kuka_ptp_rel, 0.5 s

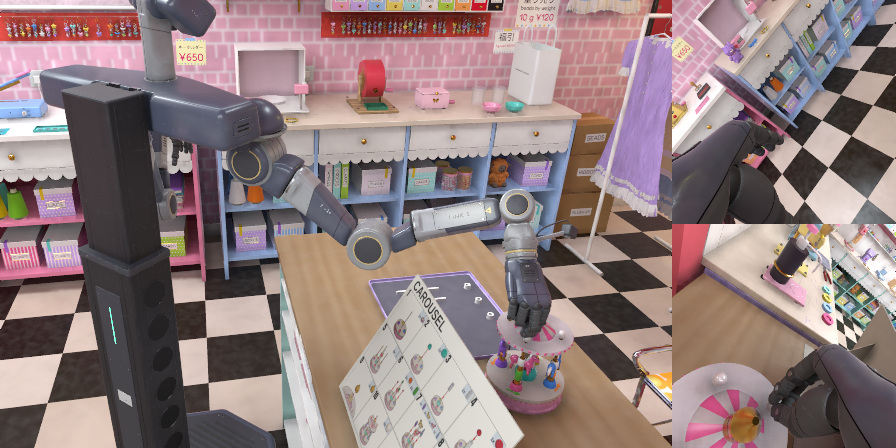R joints 75 62 -10 46 -26 -96 68, 174 -796 183, 0 0 -100, -80 -60 0, 0, tips 15 41 124, 24 50 125, 6 49 125, -10 41 61, -21 40 55. L joints 21 27 11 122 1 -112 -9, 410 369 218, 0 0 -100, -92 -39 1, 96, tips 15 12 123, 21 -106 124, 4 -106 125, -13 -107 122, -28 -104 102. Torso joints 617. Base. Camera -817 -964 858, 76 47 -44, 54 -84 3

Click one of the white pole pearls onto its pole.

R: PTP_REL {A1 -0.12, A2 -0.73, A3 0.10, A4 -1.52, A5 -0.11, A6 1.85, A7 1.06}
R: SET_thumb({thumb_x 1.0, thumb_y 3.7, thumb_z -1.2})
R: SET_index({index_x -0.5, index_y -3.9, index_z -1.4})
R: SET_middle({middle_x -0.5, middle_y -3.5, middle_z -1.5})
R: SET_ring({ring_x -0.9, ring_y 0.8, ring_z -1.1})
R: SET_little({little_x -0.3, little_y 0.8, little_z -1.2})
L: PTP_REL {A1 -0.20, A2 0.10, A3 -0.20, A4 0.07, A5 -0.26, A6 -0.13, A7 0.21}
